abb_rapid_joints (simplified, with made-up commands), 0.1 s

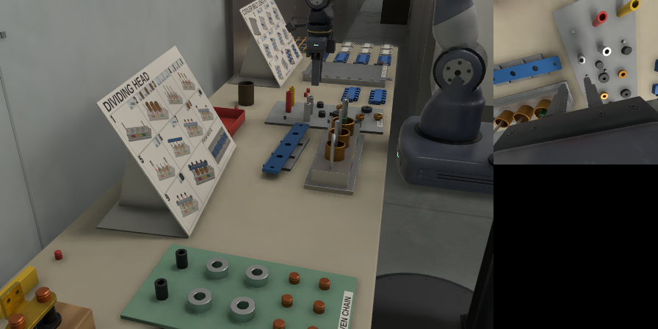R joints 11 20 103 1 57 -11, 414 -63 144, 0 1 -100, 0 -100 -1, 32. Torso joints 548. Base. Camera 229 1251 551, 25 -85 -46, -96 -28 -1
MoveAbsJ [10.6,19.9,103.1,0.7,57.3,-11.0], v10, fine, tool0;
g_MoveTo 32.0;
Set_torso [548.0];
Set_base [0.0,0.0,0.0];

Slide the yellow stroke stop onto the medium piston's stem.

MoveAbsJ [15.3,25.8,97.2,-0.1,57.2,-12.3], v300, fine, tool0;
Set_base [0.0,-0.1,0.0];
